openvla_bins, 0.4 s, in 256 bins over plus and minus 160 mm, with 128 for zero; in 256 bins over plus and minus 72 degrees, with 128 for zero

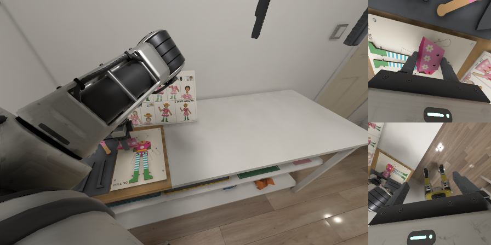R 174 -135 194, 0 76 65, 87 32 -37, 110. L -259 90 600, -1 75 66, -21 -65 73, 57. Base. Head 29 41. Camera 1310, 0 -76 -65

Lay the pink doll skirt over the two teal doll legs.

128 128 128 128 128 128 255 172 152 111 128 128 128 111 128 128 128 128 128
